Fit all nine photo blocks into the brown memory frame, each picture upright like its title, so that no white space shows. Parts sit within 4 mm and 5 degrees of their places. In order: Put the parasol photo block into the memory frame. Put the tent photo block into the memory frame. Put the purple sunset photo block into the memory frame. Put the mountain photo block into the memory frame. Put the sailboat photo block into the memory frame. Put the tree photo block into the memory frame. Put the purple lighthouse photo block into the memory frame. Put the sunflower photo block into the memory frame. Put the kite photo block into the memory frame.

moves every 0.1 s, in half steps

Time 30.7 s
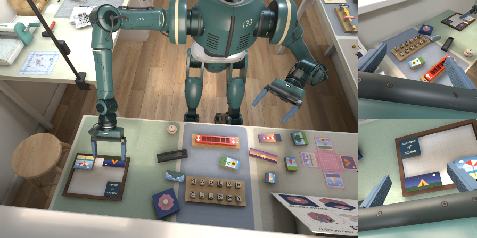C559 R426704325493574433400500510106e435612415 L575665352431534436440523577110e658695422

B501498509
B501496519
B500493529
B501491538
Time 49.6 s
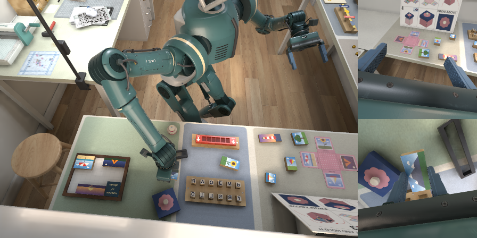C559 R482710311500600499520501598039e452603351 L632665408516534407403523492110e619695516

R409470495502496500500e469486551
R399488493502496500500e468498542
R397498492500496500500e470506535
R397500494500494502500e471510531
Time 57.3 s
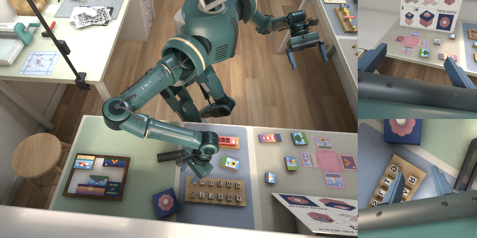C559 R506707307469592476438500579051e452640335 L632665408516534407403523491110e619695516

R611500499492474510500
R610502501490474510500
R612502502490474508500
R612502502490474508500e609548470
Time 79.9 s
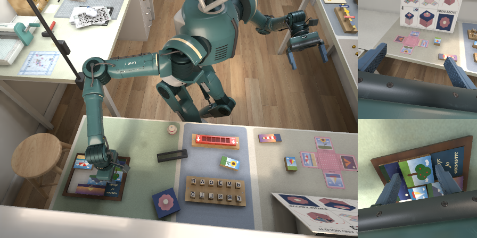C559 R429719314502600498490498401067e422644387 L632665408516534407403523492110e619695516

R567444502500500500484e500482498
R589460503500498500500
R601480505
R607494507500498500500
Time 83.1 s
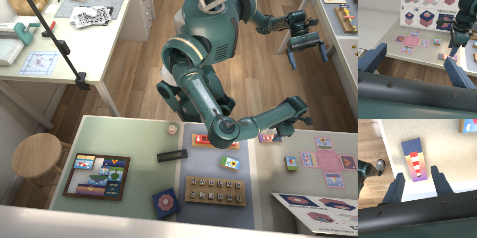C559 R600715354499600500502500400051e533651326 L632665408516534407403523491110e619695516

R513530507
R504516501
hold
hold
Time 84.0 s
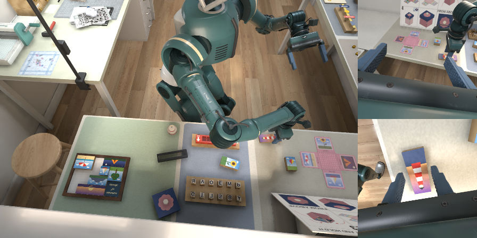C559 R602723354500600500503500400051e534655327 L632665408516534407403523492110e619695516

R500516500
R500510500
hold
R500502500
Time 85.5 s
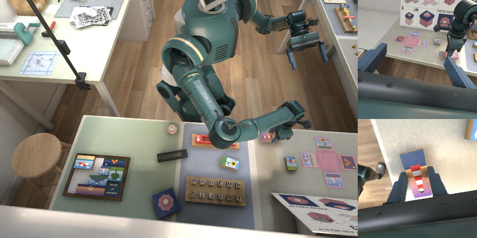C559 R601719353501600500500500400039e533654327 L632665408516534407403523492110e619694516

R471432475500526500500
R462446467500534500500
R459470465500536500500
R455488464500538502500
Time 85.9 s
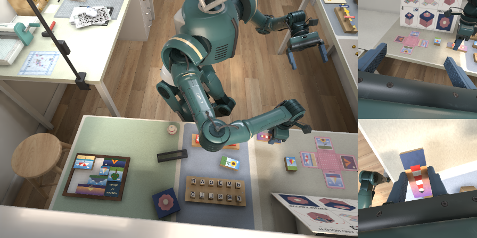C559 R593709346501600500475500403039e523649322 L632665408516534407403523492110e619695516

R454496466500538502500
R454498466500538500500e450494487
R452500465500538500500e447494489
R450500467500538500500e447496491
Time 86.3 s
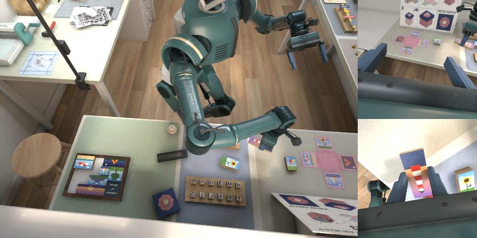C559 R582709339501600500448500415039e512648320 L632665408516534407403523492110e619694516

R450502467500538500500e444496492
R449500469500538500500
R449498469500538500500
R447500468500538502500
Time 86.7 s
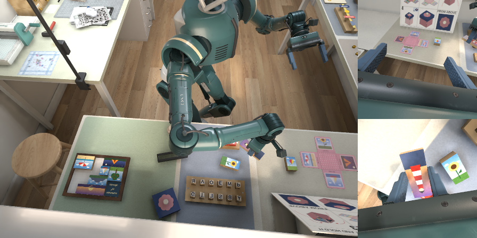C559 R571709333501600500426500433039e500647319 L632665408516534407403523492110e619695516

R447500470500538502500
R447500472500538500500
R445500472500536500500
R445500472500536500500
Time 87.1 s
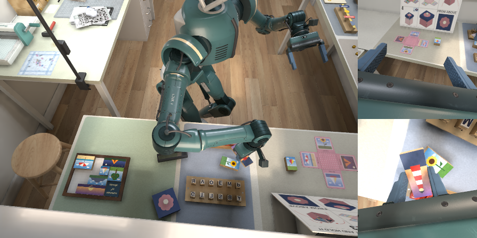C559 R559709327500600500410500456039e487647320 L632665408516534407403523492110e619695516

R445500472500538500500
R442500473500538500500
R442500475500538500500
R442500475500538502500
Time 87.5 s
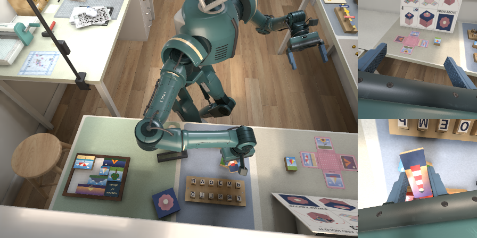C559 R547709321501600500401500484039e474647323 L632665408516534407403523492110e619695516

R442500475500538502500
R441500477500538500500
R440500477500538500500
R439500479500538500500
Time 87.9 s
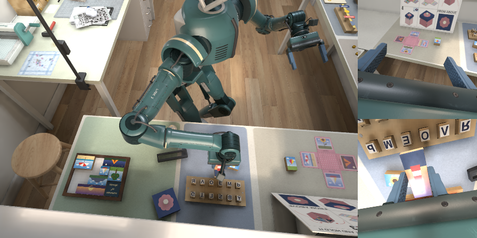C559 R534709316500600500401500513039e462646328 L632665408516534407403523492110e619695516

R439500481500538500500
R439500481500538500500
R439500481500538500500
R438500483500538502500
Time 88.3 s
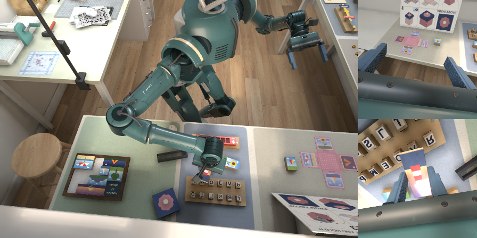C559 R521709312500600500408500540039e452644335 L632665408516534407403523492110e619695516

R438500483500536502500
R436500482500536500500e458498536
R436500484500538500500e459502538
R437500487500538500500
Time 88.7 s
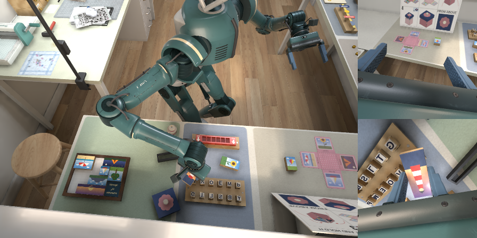C559 R507709309500600500423500564039e443643343 L632665408516534407403523492110e619695516

R437500487500538500500
R435500488500538500500
R435498488500538500500
R435498488500538500500
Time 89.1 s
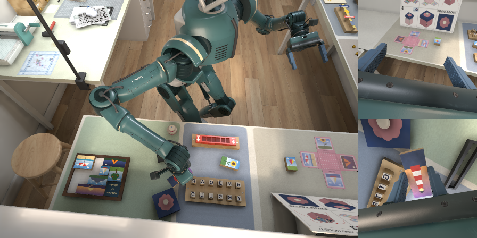C559 R493709307500600500445500583039e436642351 L632665408516534407403523492110e619695516

R437500489500538502500
R437500491500538502500e476502536
R436500492500538500500
R434500492500538500500
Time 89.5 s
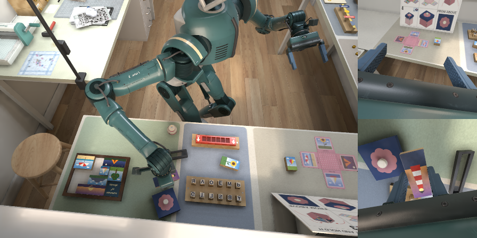C559 R479709305500600500471500596039e431642359 L632665408516534407403523492110e619694516

R434502494500538500500
R436500494500538500500
R436500494500538500500
R436500494500538500500e488502528
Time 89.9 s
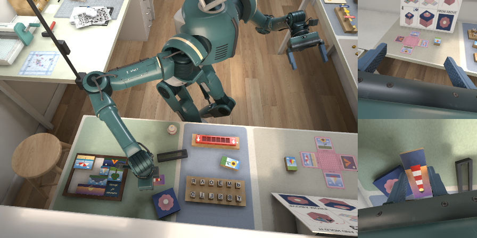C559 R465709304500600500499500600039e428640366 L632665408516534407403523492110e619694516

R435500496500538502500e488506528
R437498497500538502500
R437498497500538500500
R437500499500538500500
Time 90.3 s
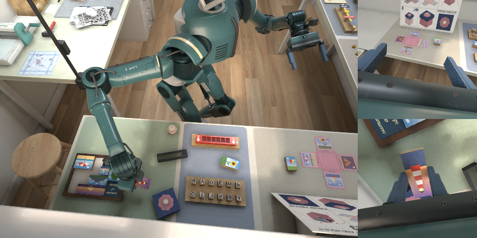C559 R451709303500600500528500596039e426641371 L632665408516534407403523492110e619694516

R434500500500538500500
R434500500500536500500
R436500501500538502500e494506519
R438500501500538502500e495506515 Le503504497
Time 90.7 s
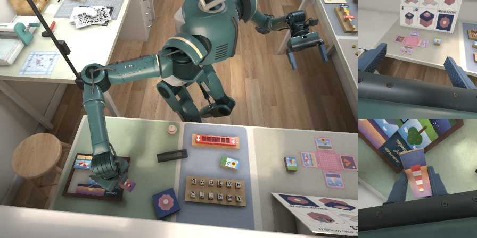C559 R438709304500600500554500584039e425641375 L632665408516534407403523492110e618694517

R436500501500538500500
R436498503500538500500
R436498503498538502500
R436500505500538502500
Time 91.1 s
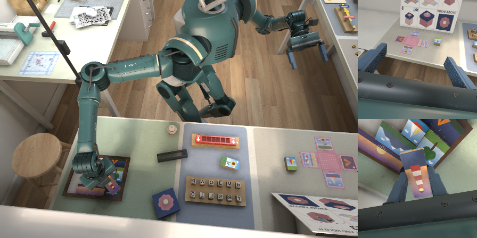C559 R423709304500600500575500566039e424641378 L632665408516534407403523492110e619695516

R438500505500538500500
R438500505500538500500e499508504
R438500505500538502500e500510502
R437500507500538502500
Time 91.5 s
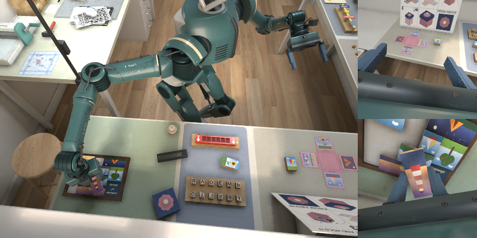C559 R410709306500600500591500542039e424642378 L632665408516534407403523492110e619695516

R437500507500538500500
R439500507500538500500
R439500507500538502500
R439504509500536502500
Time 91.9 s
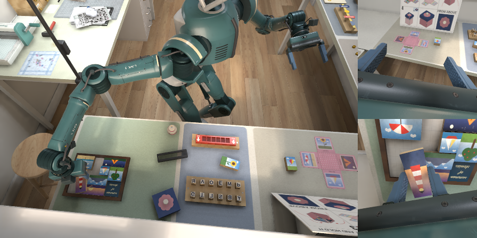C559 R396709308500600500599500514039e424642376 L632665408516534407403523492110e619695516

R441510510498536500500
R445520509498534500500
R453528508500528502500
R470528506500518502500
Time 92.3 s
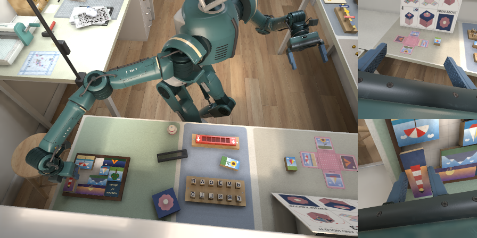C559 R385714310500600500600500491039e426646372 L632665408516534407403523492110e619695516

R485524503500508502500
R496514499
hold
R500500500
hold
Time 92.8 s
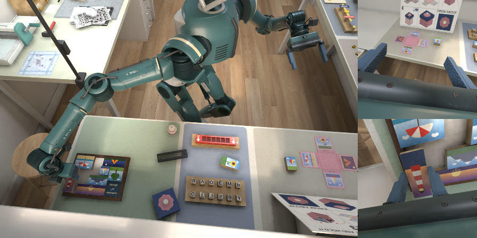C559 R384717310500600499599500490039e426648371 L632665408516534407403523492110e619695516

R500500502500502500500
hold
R500502500500500498500
R500504502
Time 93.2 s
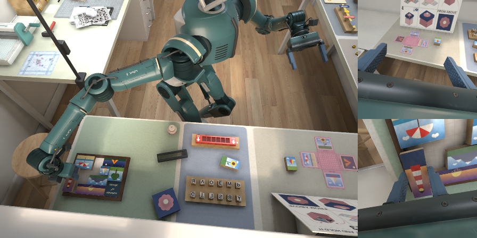C559 R384717310500600500599500489039e426648371 L632665408516534407403523492110e619695516

R502508502498502498500
R502512502
R500514502
R500514500
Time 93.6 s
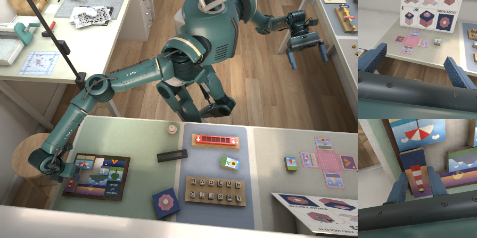C559 R385720311501600499599499488039e426649371 L632665408516534407403523492110e619695516

R500516500e501514496
R500518500e502518498
R500518500
R500512500
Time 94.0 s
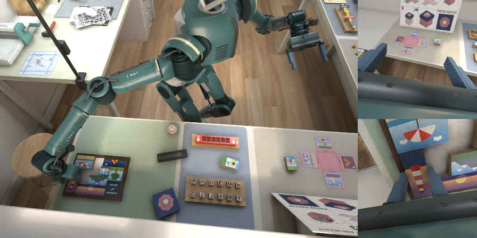C559 R385724311501600499599499488039e427652371 L632665408516534407403523492110e619695516

R500508500
R500506500
hold
hold
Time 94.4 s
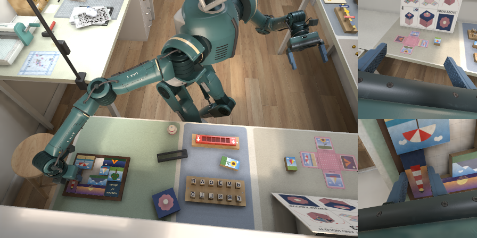C559 R385724310501600499599499488039e427653370 L632665408516534407403523492110e619695516

R498502500500500500510
R498502500500500500508
hold
hold
hold
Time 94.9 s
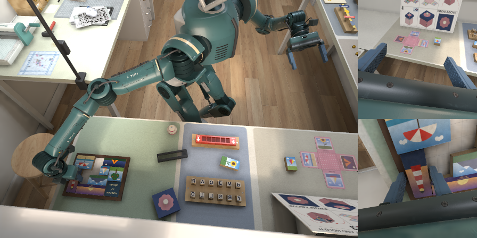C559 R384725310501600499599499488047e427653370 L632665408516534407403523492110e619695516

hold
R504478501500498500500
R512458503502494500500
R530444504504484499500
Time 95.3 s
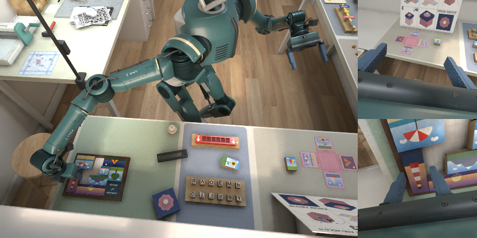C559 R386719311501600500600499491047e426650372 L632665408516534407403523491110e619695516

R550440505506474499540
R564454508508468500540
R568474508508464500540
R570488507508462500533e496484520
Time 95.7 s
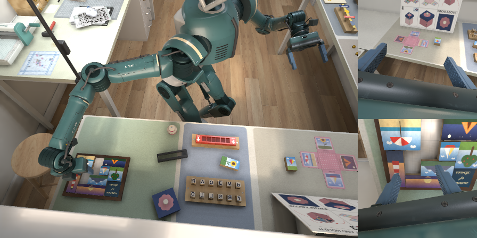C559 R400710312500600506599499516070e424642378 L632665408516534407403523491110e619695516

R570496507510462502500e497492512
R570498509510464502500e499490506
R570500507510464502500
R570500507508464502500
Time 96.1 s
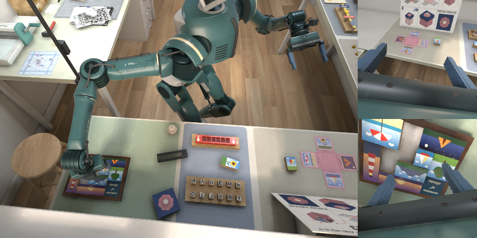C559 R415710313495599512590499543090e424639379 L632665408516534407403523491110e619695516

R572500507507462504500
R570500507507464504500
R571500505507464506500e505490487
R571500505507464506500e506494481
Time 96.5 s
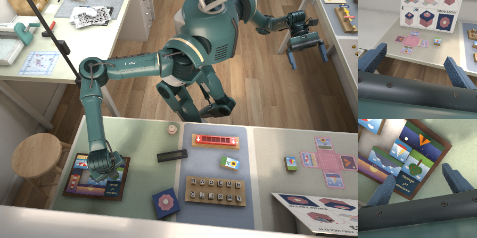C559 R431710315487598514575500566090e425636378 L632665408516534407403523491110e619695516

R571500505507464506500e507496477
R570500507507464506500e507494477
R572500505507462508500e511492470
R572498505505462507500e511498470
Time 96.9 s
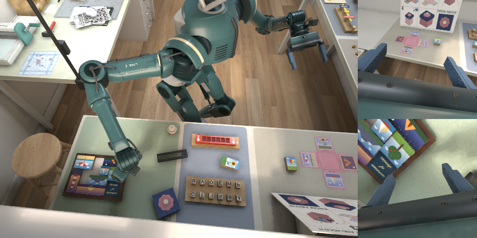C559 R446709316478596514554500584090e426634372 L632665408516534407403523491110e619695516

R572500505505464507500
R572500505505464507500
R572500505504464509500
R572500505502464509500
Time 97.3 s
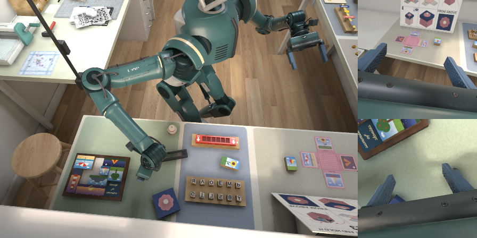C559 R462709317469594510529500596090e430634364 L632665408516534407403523491110e619695516

R572500505502464509500
R572498505502464509500
R575500504502462509500
R574500506500462508500
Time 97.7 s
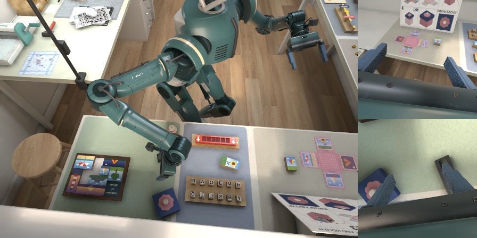C559 R478709317461592501501500600090e436635352 L632665408516534407403523491110e619695516

R574500506500464508500
R574500506498464508500
R575500504498464508500
R574500506498464508500
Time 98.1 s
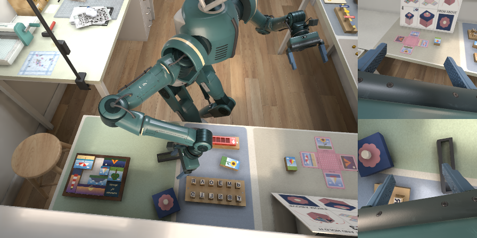C559 R494709318456589489474500597090e446640340 L632665408516534407403523491110e619695516

R576500506498464510500
R576498506496464509500
R574498506496462507500
R574500508494462507500
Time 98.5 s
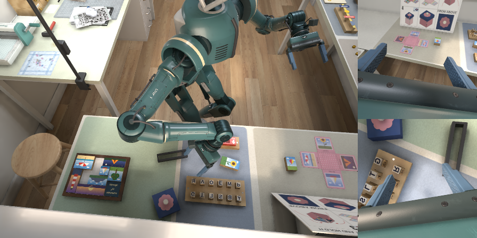C559 R510708319456586474449500586090e459646330 L632665408516534407403523491110e619695516

R576500508494464507500
R576500506494464507500e576524469
R576500506494464507500e575518473
R576500508492462507500
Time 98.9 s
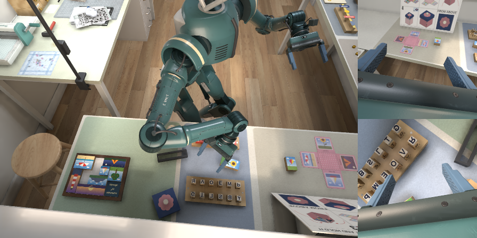C559 R526709321460582458427500569090e476652323 L632665408516534407403523491110e619695516

R576500508493462505500
R574504508493464505500
R574508508493464505500
R568514506493468503500
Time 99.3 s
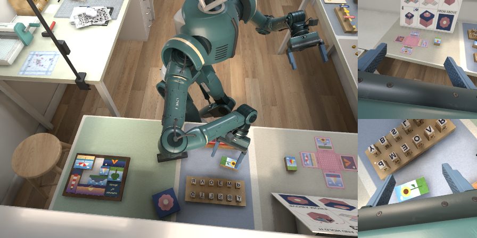C559 R543710322471578444411500546090e491656320 L632665408516534407403523491110e619695516

R558520506493472503500e550504496
R538524504496480501500e537500500
R520522502498490500500e522498501
R506514501500496500500
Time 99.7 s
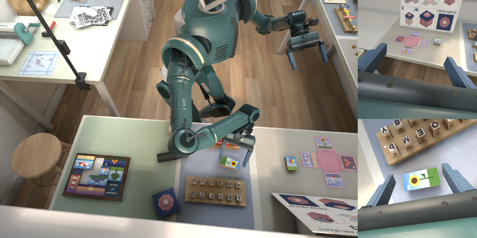C559 R550714323477576439407500535090e499657319 L632665408516534407403523491110e619695516

R502504500
hold
hold
R498512502
R495522503498500500500
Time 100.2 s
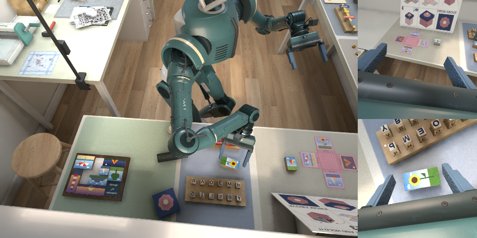C559 R549715323477576439406500535090e500657319 L632665408516534407403523491110e619695516

R498526502
R500524500
R500520500
R500512500
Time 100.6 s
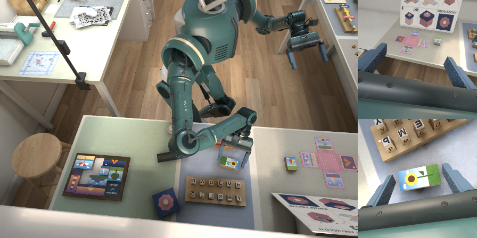C559 R549721323477575438406500535090e500659320 L632665408516534407403523492110e619695516

hold
hold
R500500500500500500482
hold
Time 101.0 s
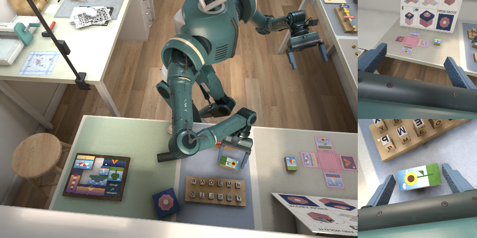C559 R549721323477575438406500535086e500659320 L632665408516534407403523492110e619695516

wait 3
R500500500500500500492
hold
hold
R498480500
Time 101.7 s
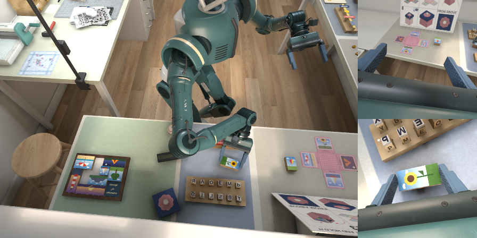C559 R549721323477575439406500535078e500659320 L632665408516534407403523492110e619695516

R492458498500502500500
R475436493500508500500
R452426486500516500500
R426442482500524500500e433460500
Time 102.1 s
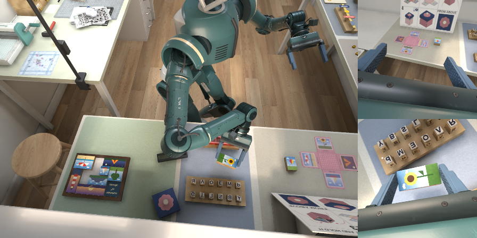C559 R542707321473576441409501542078e494654319 L632665408516534407403523492110e619695516

R404468481500530500500e417462507
R393486483500532502500
R390496487500532502500
R390500491500530502500
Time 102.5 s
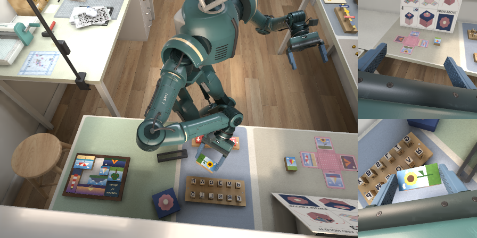C559 R519705318459576449422500562078e474649323 L632665408516534407403523492110e619695516

R389500495500530500500
R388500497500530500500
R388500498500530500500
R389498501500528502500
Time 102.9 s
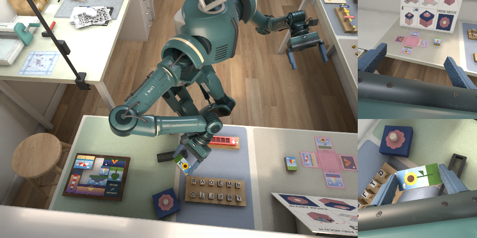C559 R495705318449576459437501578078e453645334 L632665408516534407403523492110e619695516

R391498503500528502500
R391500503502528500500e419478581
R389500503500528500500e428482587
R390500505500526500500e440480587
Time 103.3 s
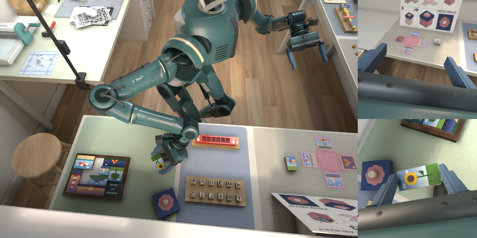C559 R471705319442576470455500589078e436640351 L632665408516534407403523492110e619695516

R390498507500526502500e449480587
R390498507500526502500
R392500508500526500500
R390500507500528500500
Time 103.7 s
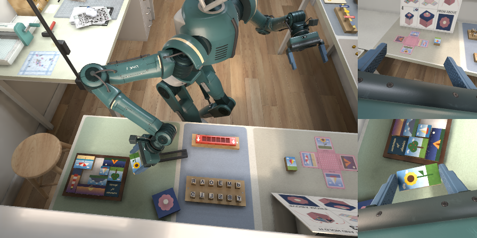C559 R447705321437576483473500596078e427635370 L632665408516534407403523492110e619695516

R390498505500528502500e480488563
R392498506500526502500e486492554
R394500506500526500500e490494545
R392502506500526500500e495496532
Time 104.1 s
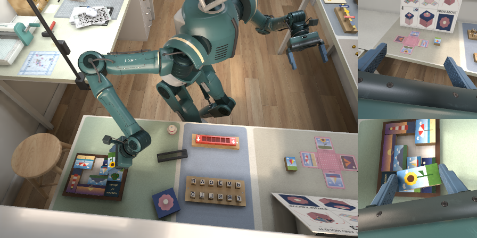C559 R424705323435576496493500600078e424633382 L632665408516534407403523492110e619695516

R397506503500526500500e495504523
R410516501500524502500
R426528501500520502500
R457530501
